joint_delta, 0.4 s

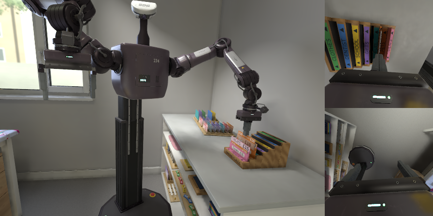R joints 18 135 -9 130 -68 41 127, 318 -383 1134, 0 0 -100, 0 -100 0, 110. L joints -48 135 15 98 -45 22 105, 477 388 929, 0 1 -100, -47 -88 -1, 0. Torso joints 760. Base. Camera 856 -441 1198, -79 58 -19, 59 81 4

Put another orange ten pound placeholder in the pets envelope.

R500500500500500500500500 L480500504495511490503500 B500500500
